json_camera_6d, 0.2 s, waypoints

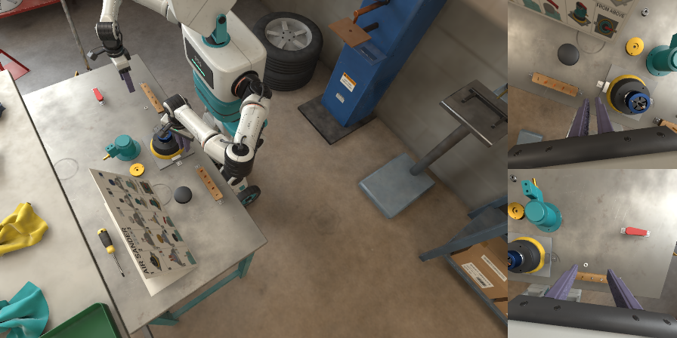R -542 -369 1314, -8 46 88, -55 -76 35, 70. L -277 -88 1226, -9 46 88, -89 -43 14, 15. Base. Camera 1203, 8 -46 -88
{"right": {"position": [-0.542, -0.369, 1.314], "rotation": [-0.830, 0.459, -0.318, -0.552, -0.758, 0.346], "gripper": 0.070}, "left": {"position": [-0.277, -0.088, 1.226], "rotation": [-0.441, 0.779, -0.446, -0.893, -0.429, 0.135], "gripper": 0.015}, "base": [0.000, 0.000, 0.000]}

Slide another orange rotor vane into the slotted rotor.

{"right": {"position": [-0.542, -0.369, 1.314], "rotation": [-0.830, 0.458, -0.319, -0.552, -0.759, 0.345], "gripper": 0.070}, "left": {"position": [-0.240, -0.045, 1.223], "rotation": [-0.583, 0.698, -0.415, -0.809, -0.547, 0.215], "gripper": 0.018}, "base": [0.000, 0.000, 0.000]}
